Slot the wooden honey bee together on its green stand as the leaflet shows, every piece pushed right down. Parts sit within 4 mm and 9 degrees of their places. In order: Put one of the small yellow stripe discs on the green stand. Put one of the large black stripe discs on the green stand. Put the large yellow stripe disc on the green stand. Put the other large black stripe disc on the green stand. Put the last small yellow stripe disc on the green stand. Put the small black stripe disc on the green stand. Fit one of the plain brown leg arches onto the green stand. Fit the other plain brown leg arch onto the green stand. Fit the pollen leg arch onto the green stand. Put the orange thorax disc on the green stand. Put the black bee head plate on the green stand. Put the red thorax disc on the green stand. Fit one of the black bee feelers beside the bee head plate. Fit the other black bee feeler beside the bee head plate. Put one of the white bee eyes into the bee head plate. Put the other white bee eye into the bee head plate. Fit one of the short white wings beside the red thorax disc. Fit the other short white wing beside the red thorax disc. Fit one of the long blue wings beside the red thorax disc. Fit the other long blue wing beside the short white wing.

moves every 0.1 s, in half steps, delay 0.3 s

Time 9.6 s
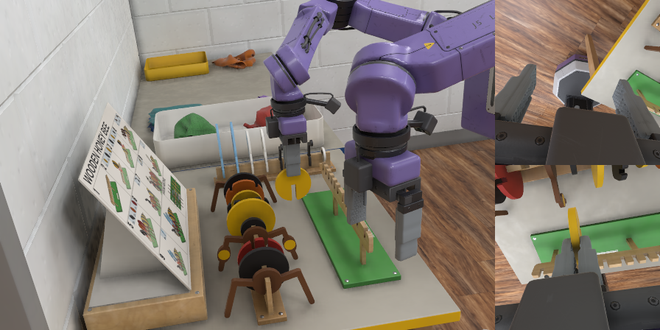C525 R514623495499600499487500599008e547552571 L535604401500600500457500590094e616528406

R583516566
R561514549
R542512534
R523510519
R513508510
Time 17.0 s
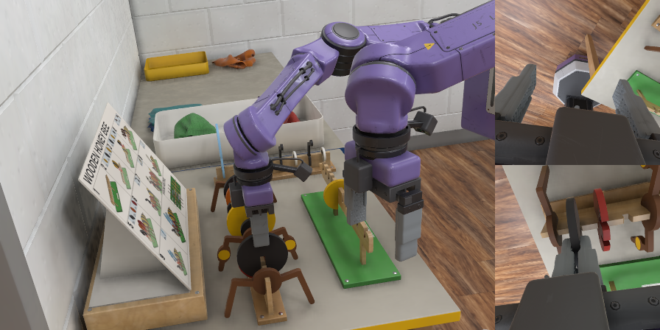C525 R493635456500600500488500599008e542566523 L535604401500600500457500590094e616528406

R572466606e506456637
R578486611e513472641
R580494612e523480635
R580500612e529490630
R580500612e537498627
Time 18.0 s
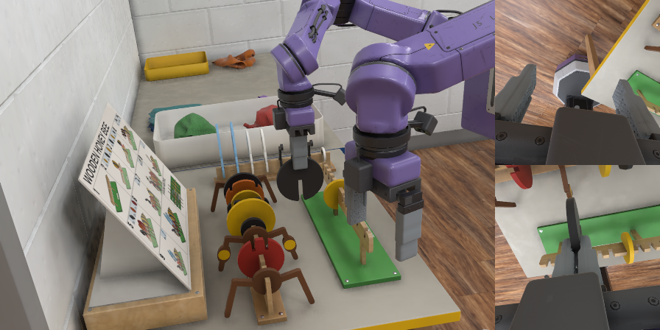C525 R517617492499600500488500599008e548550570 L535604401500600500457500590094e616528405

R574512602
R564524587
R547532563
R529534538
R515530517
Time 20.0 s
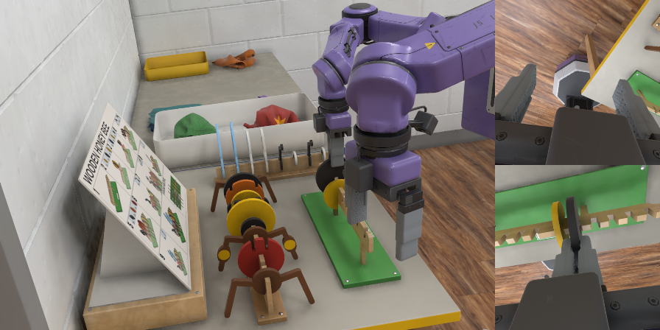C525 R539635524500600500488500599008e568571602 L535604401500600500457500590094e616528406

R500538500
R500536500
R500526500
hold
hold
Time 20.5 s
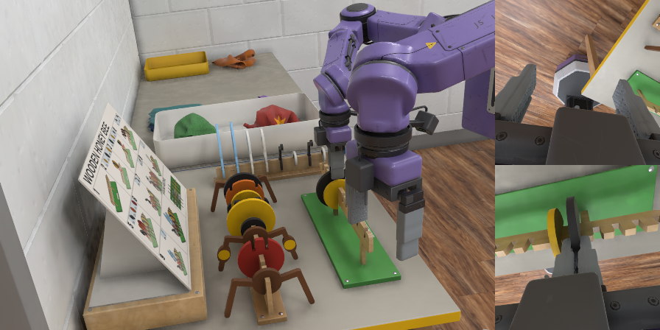C525 R538643524500600500488500599008e567571602 L535604401500600500457500590094e616528406

hold
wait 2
R502508501
R502502501500500497510
R502502501500500497507
R500498500
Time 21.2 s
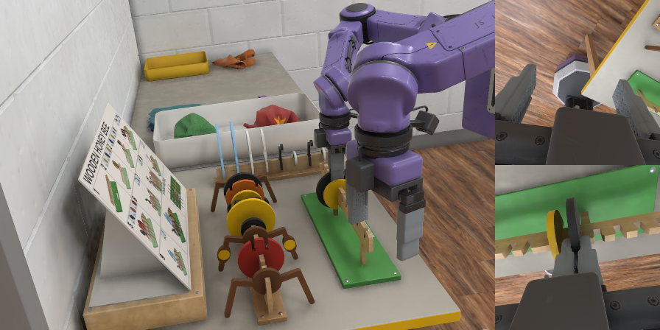C525 R538643524499600500488500599008e567571601 L535604401500600500457500590094e616528406

hold
R501490498
R498468499
R491440495
R461428485e482474484
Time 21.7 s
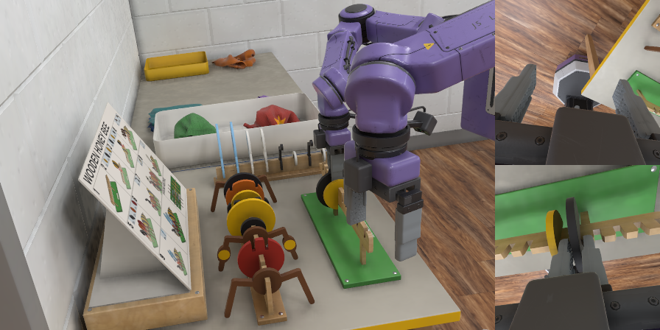C525 R538644524500600499488501599015e567571601 L535604401500600500457500590094e616528406

R430432470
R401454457
R385474449502500501506
R376490447e433452414
R373496448e437468412
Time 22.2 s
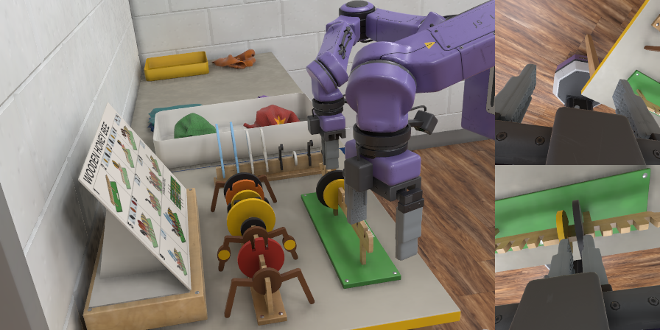C525 R534633522500600499488501599015e565567599 L535604401500600500457500590094e616528406

R376500447
R376506447
R379520450
R386538453e453522404
R415556466
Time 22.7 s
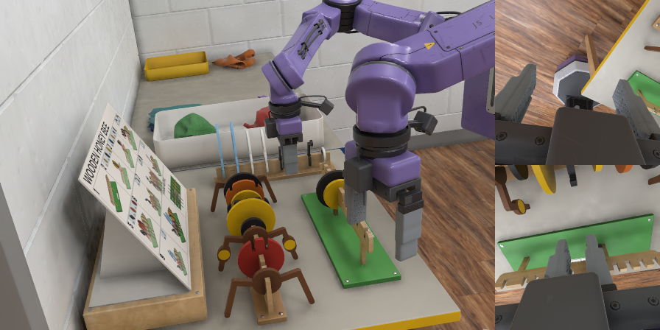C525 R509630511501600501488500599021e551557581 L535604401500600500457500590094e616528406

R445568479
R473562492
R488548498
R497532500
R500520500
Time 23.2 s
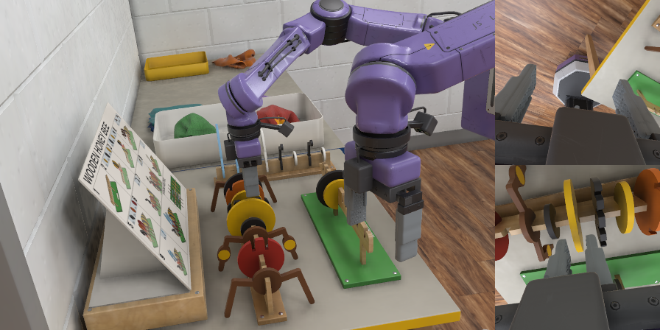C525 R488637502501600500488500599021e542561562 L535604400500600500457500590094e616528406

hold
hold
hold
hold
R500500500500500500479
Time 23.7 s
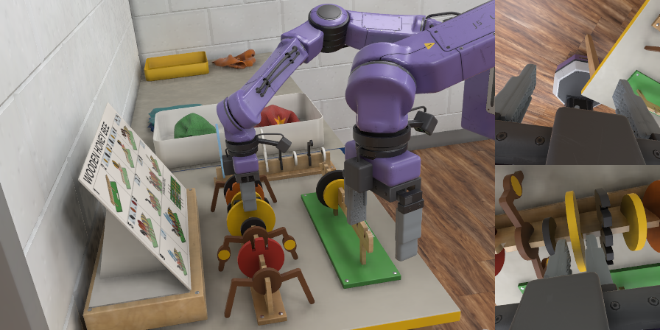C525 R487644502500600500488500599021e541563560 L535604401500600500457500590094e616528406

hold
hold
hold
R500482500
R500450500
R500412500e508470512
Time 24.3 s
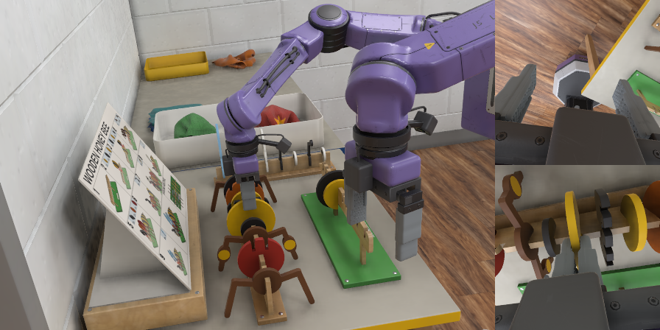C525 R487645502500600500488500599008e541563560 L535604401500600500457500590094e616528406

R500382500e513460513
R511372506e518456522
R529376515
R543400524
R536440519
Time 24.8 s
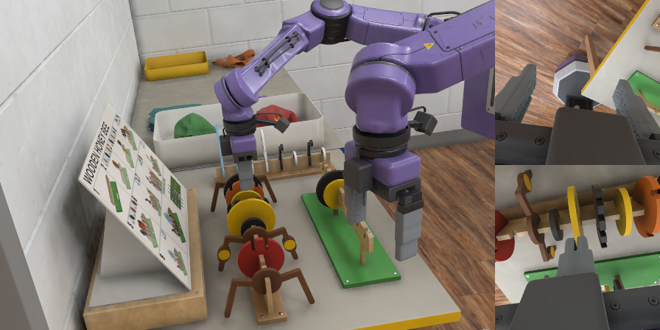C525 R487630502500600500488500599000e542559562 L535604401500600500457500590094e616528406

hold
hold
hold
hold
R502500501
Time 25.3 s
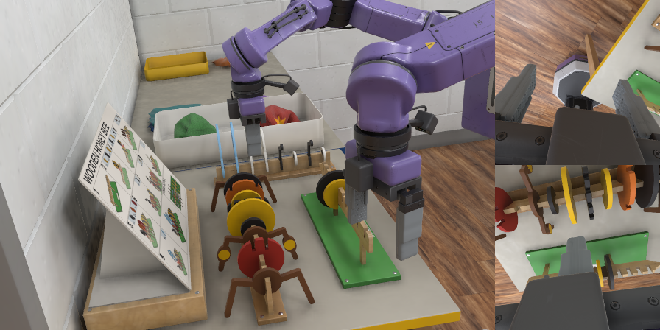C525 R493615505500600500488500599000e547552569 L535604401500600500457500590094e616528406

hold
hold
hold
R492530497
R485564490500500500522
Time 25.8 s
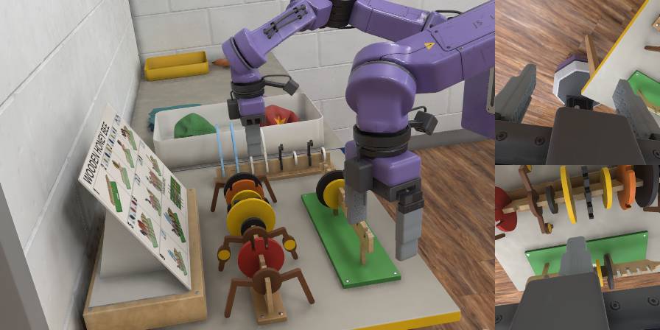C525 R493615505500600500488500599000e547552569 L535604401500600500457500590094e616528406

R477600487
R473614486e475546467
R474612487e478550473
R480598489e481546475
R488574493e487536482
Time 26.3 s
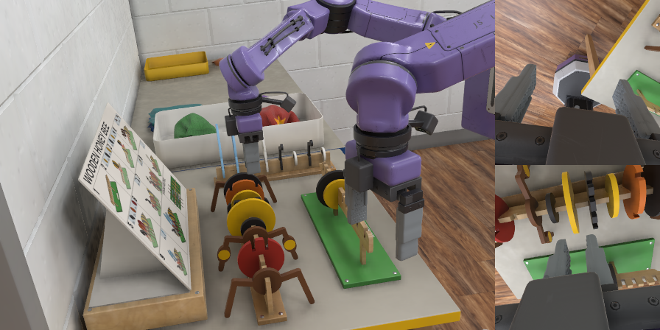C525 R490626504500600500488500599022e545554566 L535604401500600500457500590094e616528406

R494552495
R497532498
R498518499
R500510500
hold
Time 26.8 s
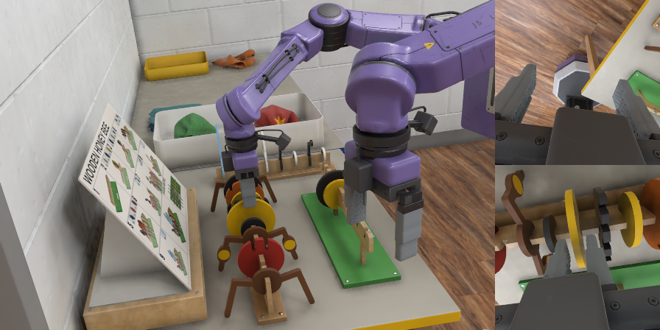C525 R487643502500600500488500599022e541563561 L535604401500600500457500590094e616527406

hold
hold
R500500500500500500478
hold
hold
hold
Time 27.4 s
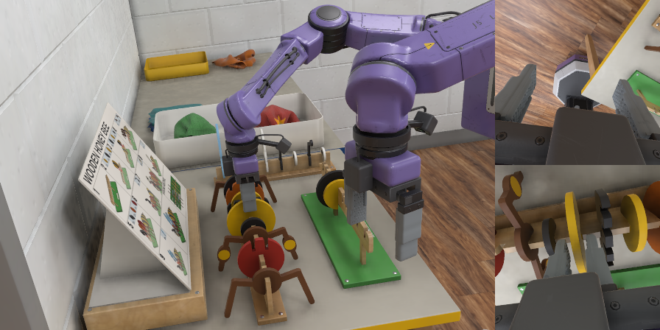C525 R487645502500600500488500599022e541564560 L535604401500600500457500590094e616527406

R500494500
R500466500
R500430500
R500396500
R504374501e516454515
R521370509
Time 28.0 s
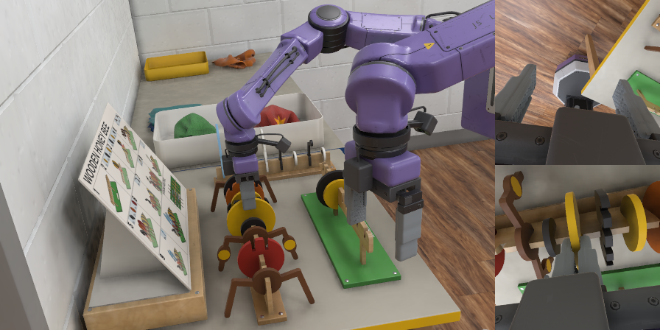C525 R487644502500600500488500599008e541563560 L535604401500600500457500590094e616527406

R541380522
R570410540
R597440554e549484595
R615468564
R623482567
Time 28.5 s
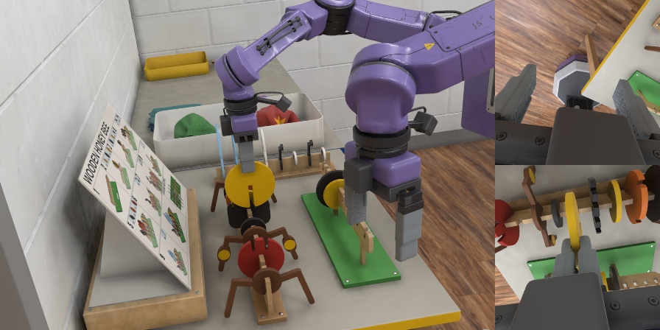C525 R489620503500600500488500599008e545554565 L535604401500600500457500590094e616528406

R625492568
R626496567
R626502567
R623508564
R606526556
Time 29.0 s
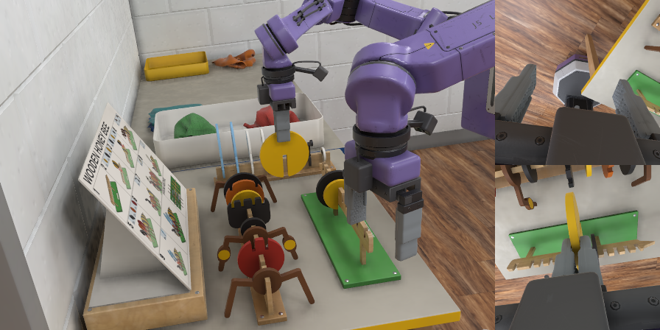C525 R511611516499600500488500599008e557553587 L535604401500600500457500590094e616528406

R583542543
R553548527
R527542514
R509530505
R504520501
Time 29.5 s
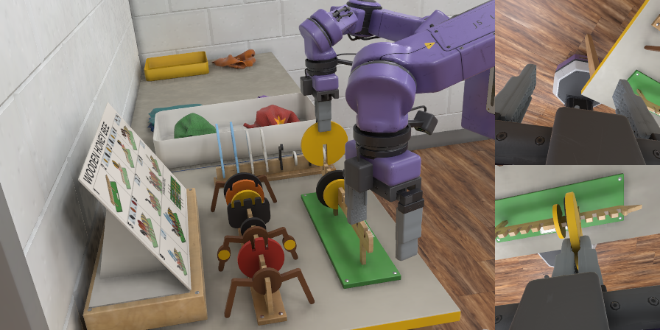C525 R534614529499600500488500599008e571569604 L535604401500600500457500590094e616528405

R500512500
hold
hold
hold
R503506500
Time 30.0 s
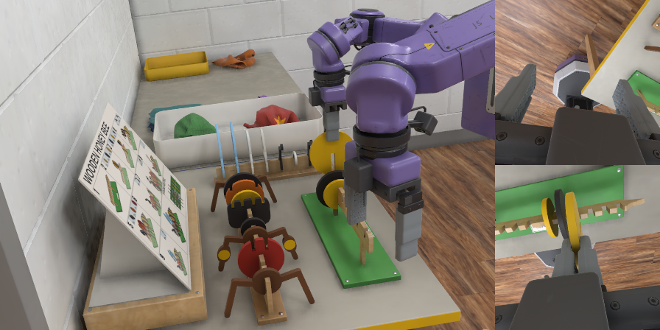C525 R537621531500600500488500599008e573575606 L535604401500600500457500590094e616528405

R503516500
R503528500
R501538498
R500550500
R500558500
R502566501
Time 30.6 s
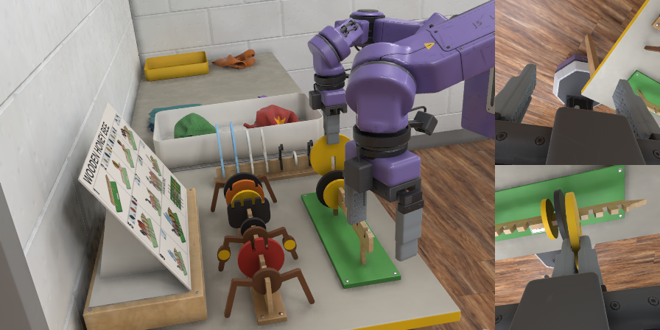C525 R537623531500600500488500599008e573575606 L535604401500600500457500590094e616528406

R502562501
R502554501
R500546503
R502534501
R503532500
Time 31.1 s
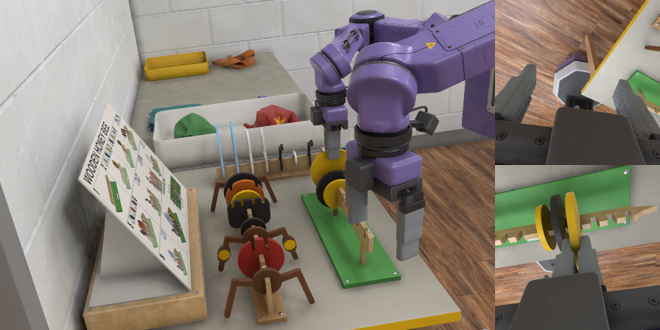C525 R537633530499600500488500599009e573576606 L535604401500600500457500590094e616528406

R502536501
R500534500
R500528500
hold
hold
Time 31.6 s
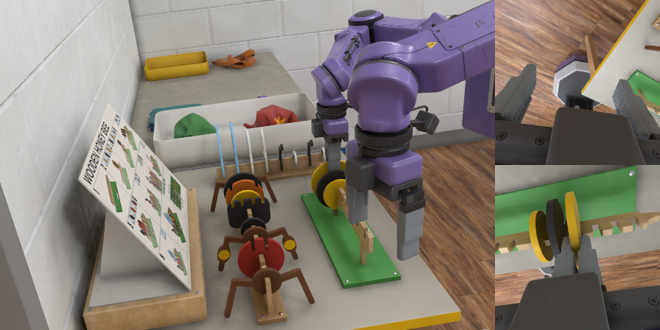C525 R537640530499600500488499599008e573576606 L535604401500600500457500590094e616528406

hold
hold
R502516501
R502518501
R502520501
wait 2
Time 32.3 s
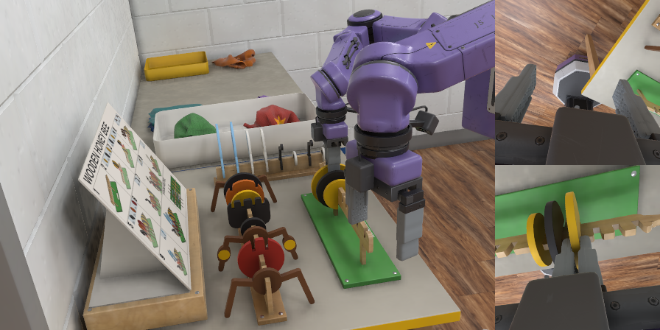C525 R537642530499600500488500599008e573576606 L535604401500600500457500590094e616528406

hold
hold
R500518500
R500520500
hold
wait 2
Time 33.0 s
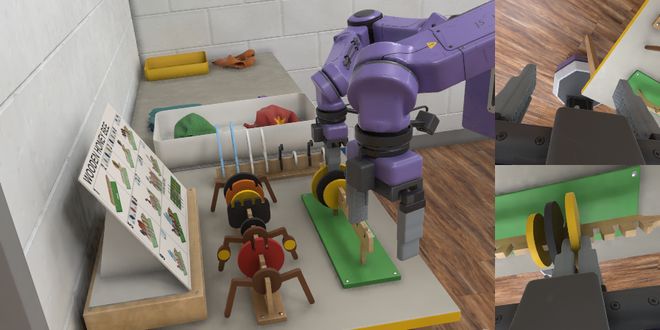C525 R537643530499600500488500599009e573576606 L535604401500600500457500590094e616528406

R502518501
R502520501
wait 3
R502510501
R502502501500500497510
R502500501500500497507
R500498500
hold
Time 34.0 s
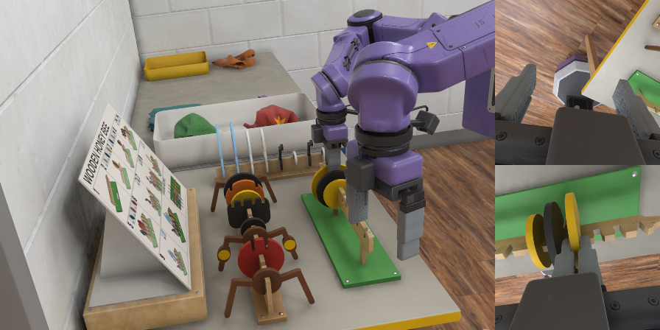C525 R537643530499600500488500599008e573576606 L535604401500600500457500590094e616528406

hold
hold
hold
R500468500
R494434501
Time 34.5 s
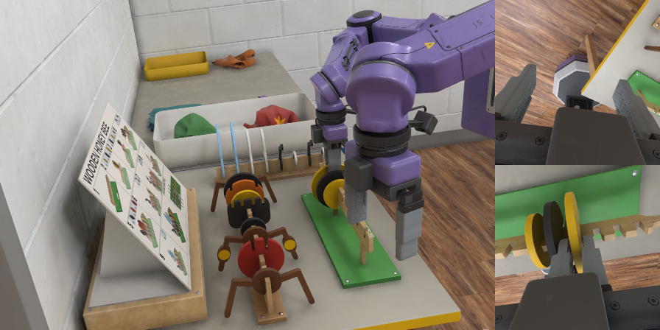C525 R538643531500600500488500599015e573576606 L535604401500600500457500590094e616528406

R469412504
R439414510
R404440515
R381470518500500500506e460448470
R369496521
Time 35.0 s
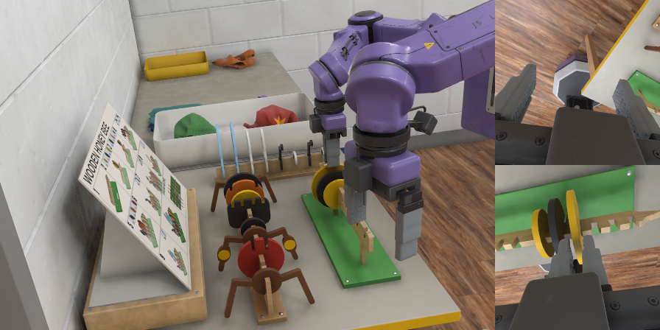C525 R536635531500600500488500599015e573576606 L535604401500600500457500590094e616528406

R366510521
R363516521
R363520521
R366534521
R374548520
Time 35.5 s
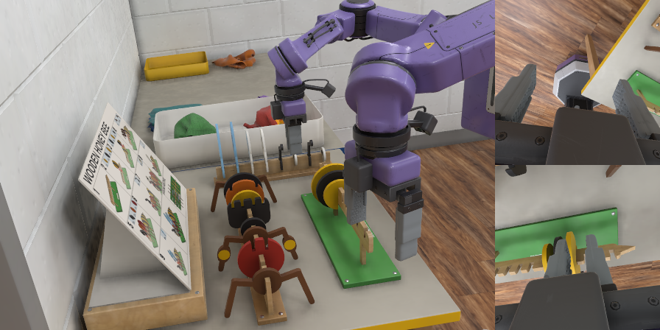C525 R513628534501600500488500599021e565565599 L535604401500600500457500590094e616527406

R405566517
R436576510
R468570508e479524475
R486554504e489522488
R498536503e496520499
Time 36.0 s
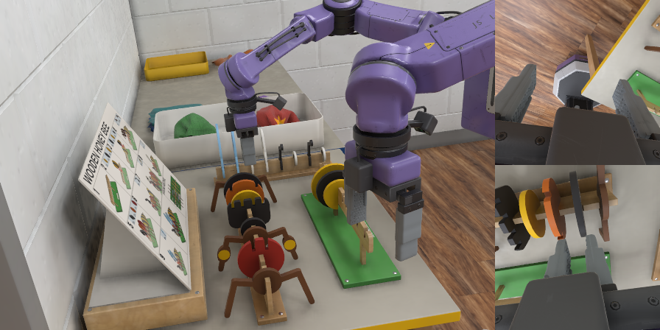C525 R486635538501600500488500599021e552560584 L535604401500600500457500590094e616527406

R500522500e498508499
R500512500e500504500
hold
hold
hold
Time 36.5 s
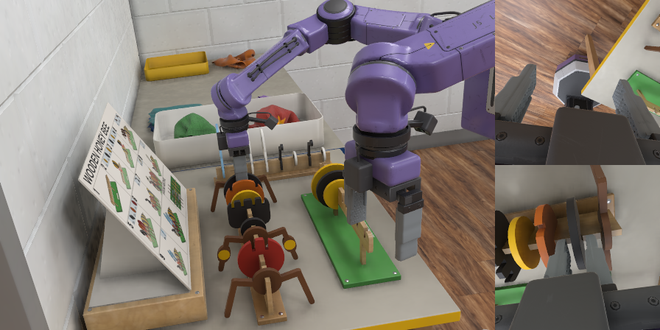C525 R482646538500600500488500599021e549564581 L535604401500600500457500590094e616528406

R502500501500500500479
hold
hold
hold
R500494500
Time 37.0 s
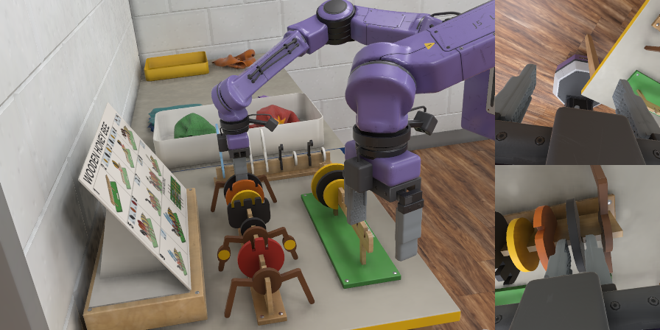C525 R482646538500600500488500599008e549564581 L535604401500600500457500590094e616528406

R500466500
R500432500
R501396498
R506376499e519466515
R530378498e530468529
R561394497e541484548
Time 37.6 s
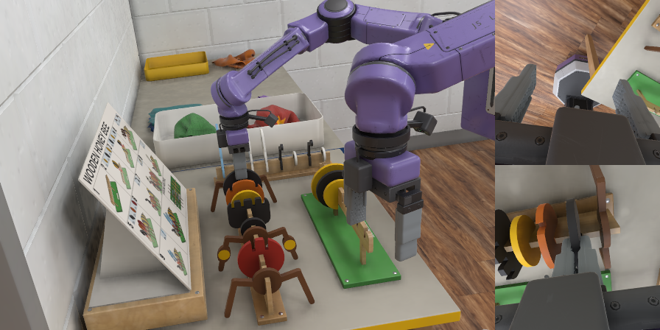C525 R482642538500600500488500599008e550562581 L535604401500600500457500590094e616528406

R596432495e555502566
R622466495
R635496495
R640510494
R641516492
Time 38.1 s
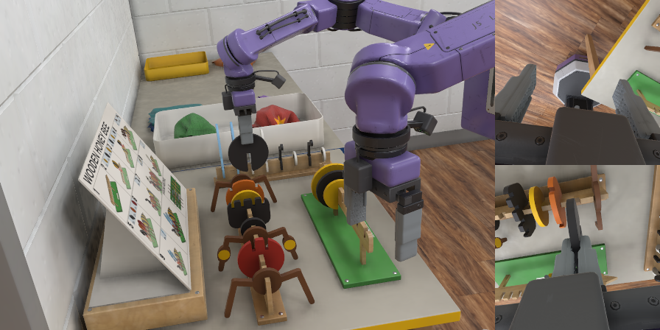C525 R490620538499600500488500599008e557558589 L535604401500600500457500590094e616528406

R641518492
R630518494
R613518496
R585514496
R558512498
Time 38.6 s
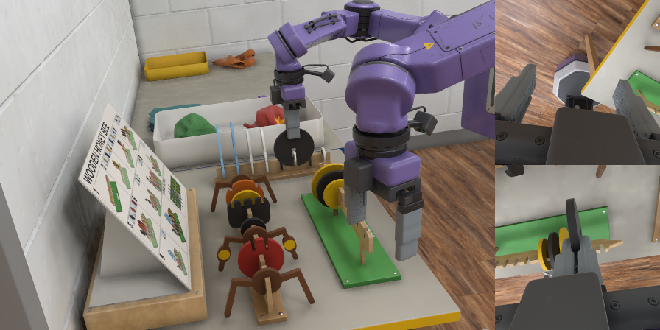C525 R518620538499600500488500599008e570570604 L535604401500600500457500590094e616528405

R535512497
R520510498
hold
hold
hold
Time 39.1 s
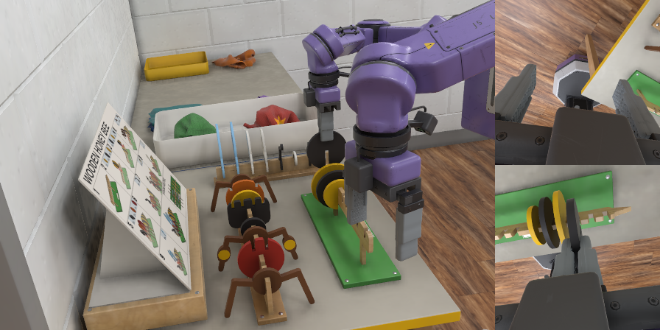C525 R535623537500600500488500599008e578582608 L535604401500600500457500590094e616528405

R500500500
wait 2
R500508500
R500518500
R500536500498500499500
R500548500
R502560501
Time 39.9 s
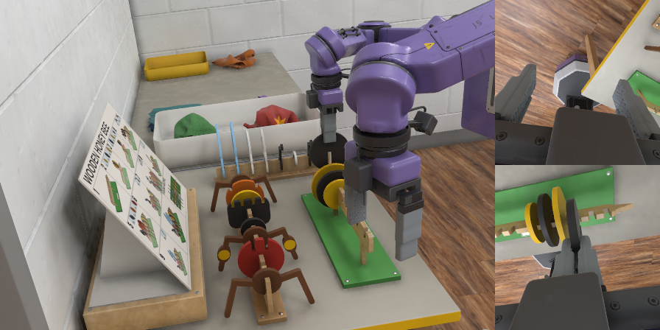C525 R536624537500600500488500599008e579583608 L535604401500600500457500590094e616527406

R502564501
R502556501
R500546500
R500538500
R501534498
